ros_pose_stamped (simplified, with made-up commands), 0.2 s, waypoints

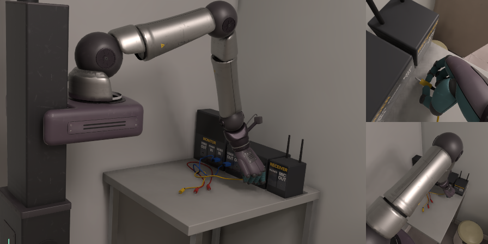R 640 -4 31, 32 39 -86, 12 -92 -38, 1, tips 18 35 106, 19 57 108, 6 45 63, -10 42 56, -22 42 51. Base. Camera -484 -1042 556, 60 77 -22, 79 -60 7
pose: {position: {x: 0.6399, y: -0.0042, z: 0.0305}, orientation: {x: -0.964, y: -0.025, z: -0.172, w: 0.199}}
gripper: {position: 0.0013}
thumb: {thumb_x: 0.0176, thumb_y: 0.0345, thumb_z: 0.1061}
index: {index_x: 0.0192, index_y: 0.0566, index_z: 0.1081}
middle: {middle_x: 0.0064, middle_y: 0.0450, middle_z: 0.0627}
ring: {ring_x: -0.0102, ring_y: 0.0425, ring_z: 0.0555}
little: {little_x: -0.0218, little_y: 0.0415, little_z: 0.0507}
base: {forward: 0.0000, left: 0.0000, turn_left: 0.000}

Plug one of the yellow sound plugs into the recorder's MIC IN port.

pose: {position: {x: 0.6417, y: -0.0040, z: 0.0308}, orientation: {x: -0.964, y: -0.028, z: -0.172, w: 0.199}}
gripper: {position: 0.0000}
thumb: {thumb_x: 0.0188, thumb_y: 0.0397, thumb_z: 0.1042}
index: {index_x: 0.0200, index_y: 0.0511, index_z: 0.1052}
ring: {ring_x: -0.0104, ring_y: 0.0428, ring_z: 0.0552}
little: {little_x: -0.0212, little_y: 0.0411, little_z: 0.0510}
